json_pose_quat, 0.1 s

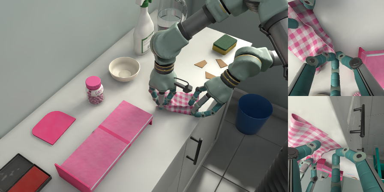R 372 366 821, -5 59 -81, -100 1 7, 24, tips 0 -45 146, 7 4 146, -7 4 146. L 415 476 839, -8 2 -100, -95 31 8, 0, tips 0 7 150, 6 -6 145, -5 -5 145. Camera -219 665 1593, 66 -13 -74, -19 -98 0
{"right": {"position": [0.372, 0.366, 0.821], "rotation": [0.198, -0.660, 0.684, 0.240], "gripper": 0.024, "thumb": [0.000, -0.045, 0.146], "index": [0.007, 0.004, 0.146], "middle": [-0.007, 0.004, 0.146]}, "left": {"position": [0.415, 0.476, 0.839], "rotation": [0.024, 0.587, -0.809, -0.032], "gripper": 0.000, "thumb": [0.000, 0.007, 0.150], "index": [0.006, -0.006, 0.145], "middle": [-0.005, -0.005, 0.145]}}

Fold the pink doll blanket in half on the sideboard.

{"right": {"gripper": 0.018, "thumb": [0.000, -0.035, 0.146], "index": [0.005, 0.003, 0.145], "middle": [-0.005, 0.003, 0.145]}, "left": {"thumb": [0.000, 0.000, 0.147], "index": [0.003, -0.002, 0.143], "middle": [-0.002, -0.001, 0.143]}}
